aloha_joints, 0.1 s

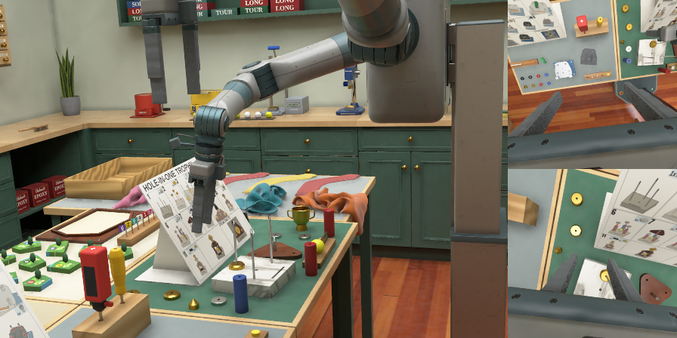R joints 74 -7 -100 85 -115 81 -89, 528 186 174, 18 1 -98, 9 -100 0, 62. L joints 9 113 2 117 116 -89 26, 396 516 534, 0 0 -100, 0 -100 0, 128. Torso joints 875. Base. Camera -126 1547 642, 34 -91 -22, -94 -34 -6
[0.156, 1.979, 0.040, 2.045, 2.021, -1.562, 0.449, 1.00, 1.298, -0.127, -1.744, 1.480, -2.014, 1.416, -1.549, 0.48, 0.875, 0.000, 0.000, 0.000]

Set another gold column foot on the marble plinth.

[0.155, 1.981, 0.042, 2.047, 2.023, -1.561, 0.451, 1.00, 1.260, -0.237, -1.824, 1.261, -2.156, 1.253, -1.702, 0.48, 0.875, 0.000, 0.000, 0.000]
